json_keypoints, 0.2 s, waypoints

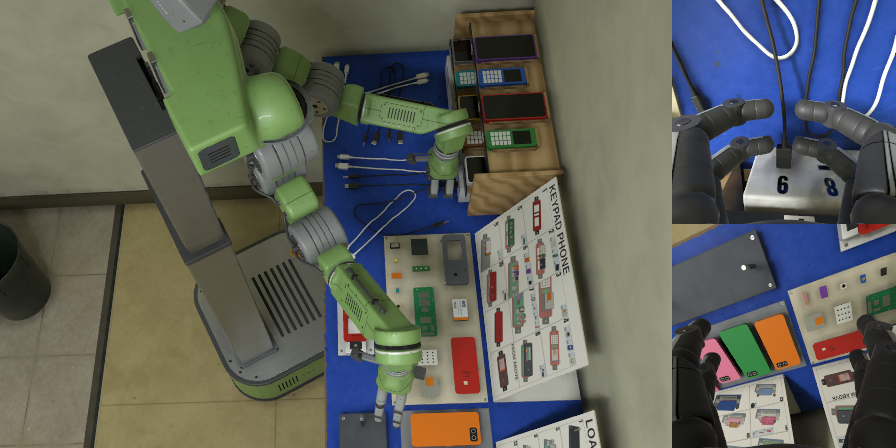R 99 -601 1006, 0 0 -100, 70 71 0, 126, tips 18 -74 147, 18 74 147, -18 74 147, -18 -74 147. L 467 -164 834, -9 1 -100, 45 89 -3, 16, tips 18 16 131, 18 -16 131, -18 -16 131, -18 16 131. Base. Camera -124 -968 2527, 17 44 -88, 88 -47 -6
{"right": {"points": [98.7, -600.9, 1126.4, 47.3, -653.1, 1006.4, 150.0, -549.1, 1006.3], "thumb": [18.4, -73.9, 146.7], "index": [18.4, 73.7, 146.7], "middle": [-18.4, 73.7, 146.7], "ring": [-18.4, -73.7, 146.7]}, "left": {"points": [477.6, -165.5, 953.7, 474.6, -148.2, 833.7, 458.5, -180.1, 834.8], "thumb": [18.4, 15.8, 130.5], "index": [18.4, -15.9, 130.8], "middle": [-18.4, -16.2, 130.5], "ring": [-18.4, 16.2, 130.5]}, "base": [0.0, 0.0, 0.000]}

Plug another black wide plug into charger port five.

{"right": {"points": [98.4, -600.7, 1126.4, 47.1, -653.0, 1006.6, 149.8, -549.1, 1006.3], "index": [18.4, 73.6, 146.7], "middle": [-18.4, 73.6, 146.7], "ring": [-18.4, -73.6, 146.7]}, "left": {"points": [471.1, -160.3, 965.8, 471.3, -139.5, 845.7, 448.9, -176.3, 847.0], "thumb": [18.4, 19.9, 130.5], "index": [18.4, -19.9, 130.8], "middle": [-18.4, -20.2, 130.5], "ring": [-18.4, 20.2, 130.5]}, "base": [0.1, 0.0, 0.000]}
